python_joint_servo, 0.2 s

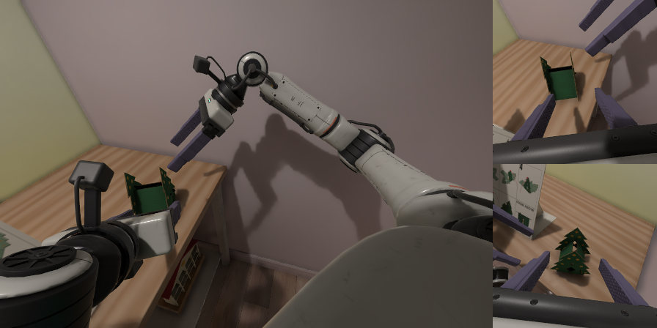R joints 65 49 -41 99 -83 77 -25, 540 -144 193, 29 68 -67, 92 -39 1, 99. L joints 115 15 -107 132 -132 74 107, 435 -45 145, 72 -31 -62, -39 -92 1, 80. Torso joints 271. Base. Camera 138 -53 452, 62 -48 -62, -61 -79 0
right.servo_j([1.129, 0.860, -0.715, 1.724, -1.444, 1.343, -0.435])
right.gripper.move(0.099)
left.servo_j([2.004, 0.262, -1.865, 2.298, -2.312, 1.290, 1.871])
left.gripper.move(0.080)
torso.move(0.271)
base.move(0.000, 0.000, 0.000)

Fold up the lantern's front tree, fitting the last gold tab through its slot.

right.servo_j([1.036, 0.952, -0.648, 1.760, -1.364, 1.291, -0.509])
left.servo_j([2.003, 0.262, -1.866, 2.295, -2.311, 1.290, 1.869])
